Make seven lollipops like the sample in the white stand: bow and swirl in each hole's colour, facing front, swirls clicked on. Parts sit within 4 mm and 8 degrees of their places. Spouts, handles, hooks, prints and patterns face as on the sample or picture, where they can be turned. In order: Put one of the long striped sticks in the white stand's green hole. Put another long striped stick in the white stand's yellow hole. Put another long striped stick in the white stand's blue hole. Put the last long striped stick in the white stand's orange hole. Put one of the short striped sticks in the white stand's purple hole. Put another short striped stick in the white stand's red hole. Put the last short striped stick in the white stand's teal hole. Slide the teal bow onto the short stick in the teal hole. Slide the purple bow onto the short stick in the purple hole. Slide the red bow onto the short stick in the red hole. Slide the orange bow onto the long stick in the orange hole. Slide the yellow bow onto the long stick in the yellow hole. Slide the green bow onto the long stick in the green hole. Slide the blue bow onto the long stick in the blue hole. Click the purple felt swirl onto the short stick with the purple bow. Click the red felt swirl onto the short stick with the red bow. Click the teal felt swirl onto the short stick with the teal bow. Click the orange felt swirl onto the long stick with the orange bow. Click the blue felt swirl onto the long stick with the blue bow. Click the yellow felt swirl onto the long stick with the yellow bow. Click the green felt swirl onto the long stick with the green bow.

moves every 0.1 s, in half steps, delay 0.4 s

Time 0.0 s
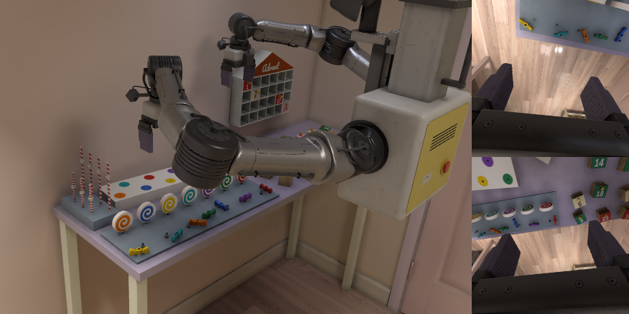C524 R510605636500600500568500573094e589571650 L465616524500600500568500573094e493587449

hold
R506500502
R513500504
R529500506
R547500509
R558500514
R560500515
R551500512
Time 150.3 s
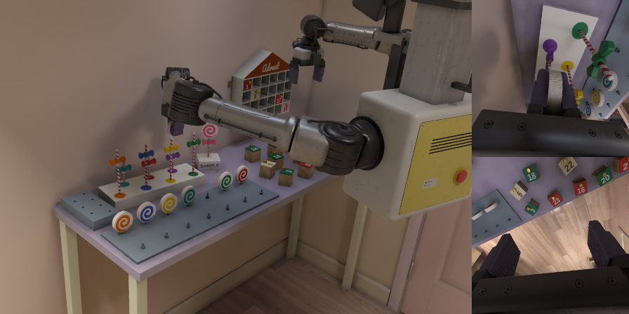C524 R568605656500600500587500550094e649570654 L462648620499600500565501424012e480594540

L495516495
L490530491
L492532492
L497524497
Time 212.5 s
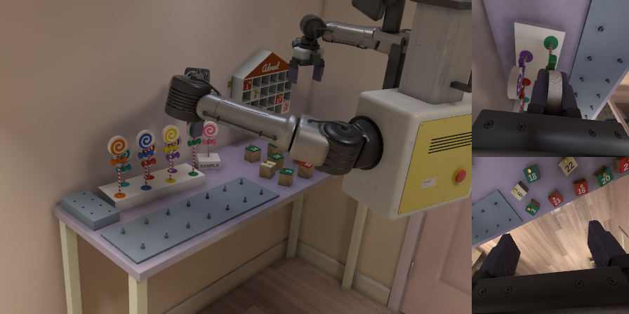C524 R568605656500600500587500550094e649570654 L478645616500600499565499424012e479589535

hold
hold
hold
L499500502502500499509
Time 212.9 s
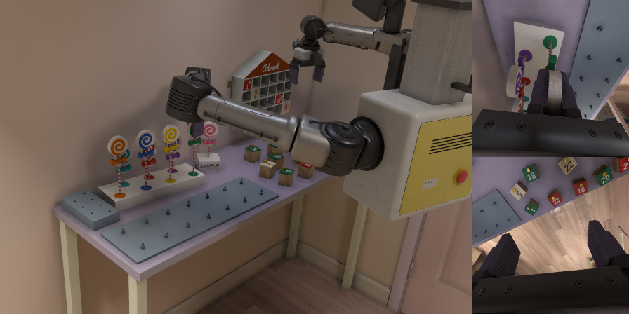C524 R568605656500600500587500550094e649570654 L479644616500600500565500424012e479589535

L499502502502500499509
L499502502502500501509
L501502502502500501509
L499502502502500501509
L499502502502500501509
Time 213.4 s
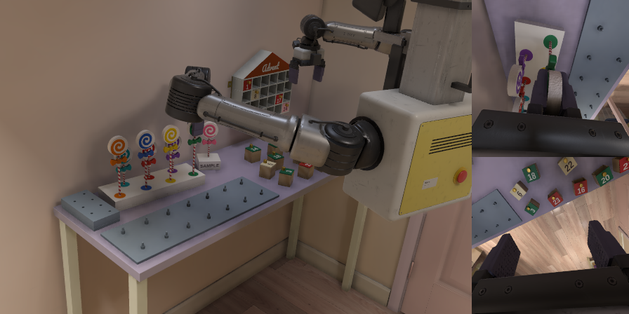C524 R568605656500600500587500550094e649570654 L478644616500600500565500424012e478589535

L499500502502500499509
L499500502502500501510
L499500502502500501504
L500500500500500500517
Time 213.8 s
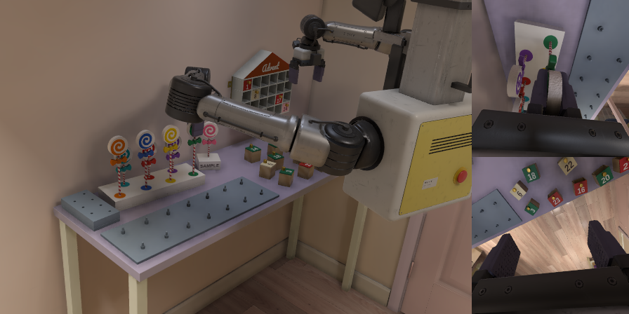C524 R568605656500600500587500550094e649570654 L478644616500600500565500424012e478589535

L501498498
L500492500
L500480500
L500464500
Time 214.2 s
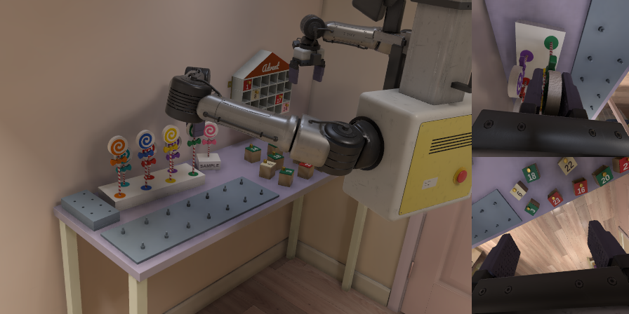C524 R568605656500600500587500550094e649570654 L478644616500600501565501424022e478589535

L500448500e505474497
L500438500e505472495
L500442500e505474497
L503452497
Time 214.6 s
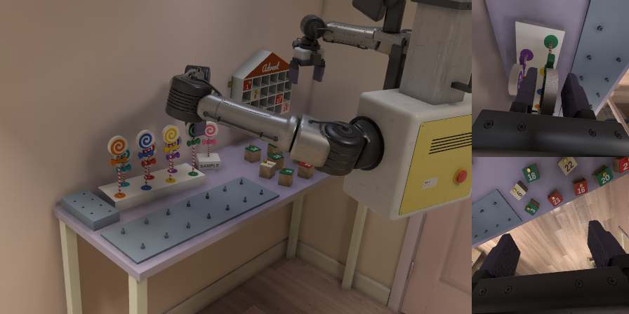C524 R568605656500600500587500550094e649570654 L478641616500600500565500424036e479588534

L517462482500500500500
L537468465
L552480446
L563490438e492490446
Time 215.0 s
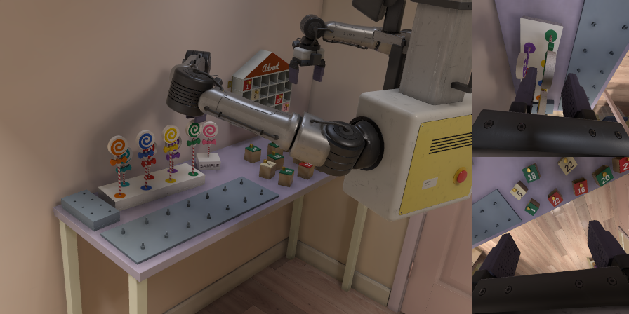C524 R568605656500600500587500550094e649570654 L478629616500600501565500424036e480582534

L566498433
L566502435
L558508441
L549512451
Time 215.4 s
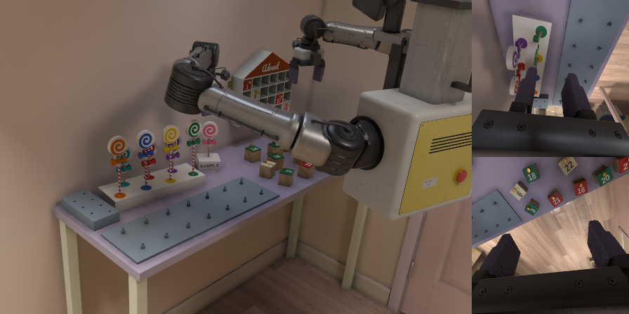C524 R568605656500600500587500550094e649570654 L487623608500600501565501424036e478580524

L534516468
L517516484
L506510493
hold
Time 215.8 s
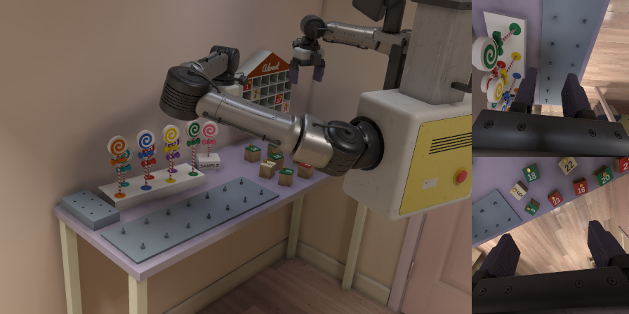C524 R568605656500600500587500550094e649570654 L501624595499600501565501424036e477581515

hold
L494492507500500500494
L486486515
L468484533501500498500e505488520
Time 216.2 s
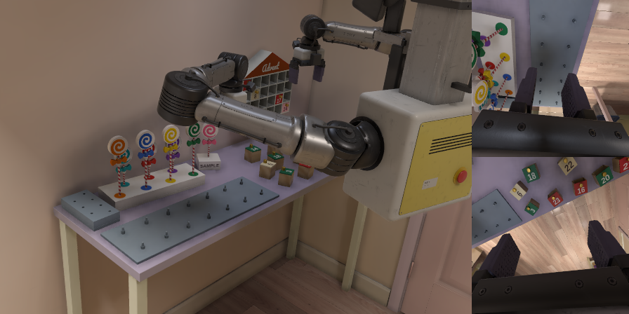C524 R568605656500600500587500550094e649570654 L504626591500600501565501424036e477582514

L451488549499500498500e505490533
L435494563e506496545
L429502570e508498552
L429508570500500500500e511500559
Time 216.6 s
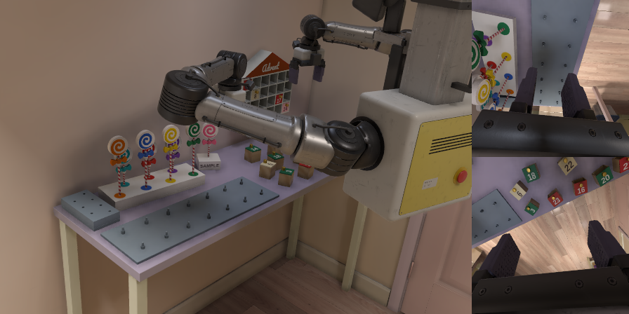C524 R568605656500600500587500550094e649570654 L502624593500600501565501424031e477581516

L434512565498500499500
L449518548
L466524532
L483520516
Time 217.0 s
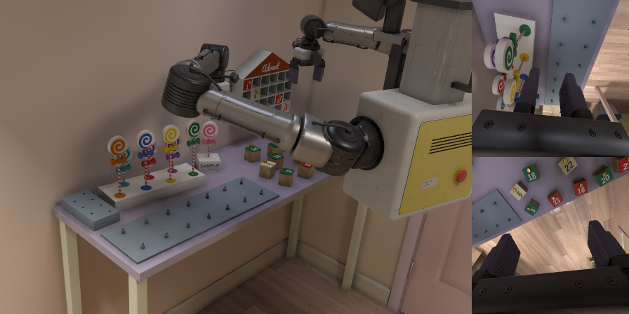C524 R568605656500600500587500550094e649570654 L488624607501600500565499424030e479580527

L495512505
hold
hold
hold
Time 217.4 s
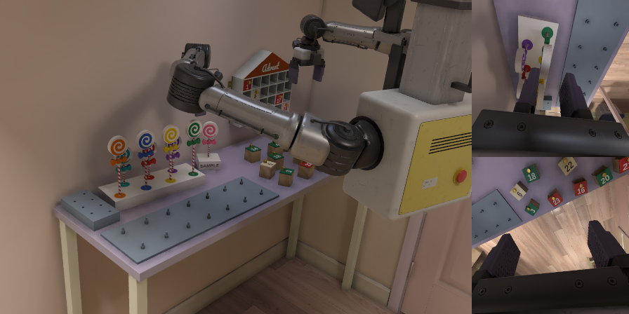C524 R568605656500600500587500550094e649570654 L478628616502600499565498424030e480583535

L499508498503496497500
L495518495504492495500
L493534494504494495500
L497548497503496497500
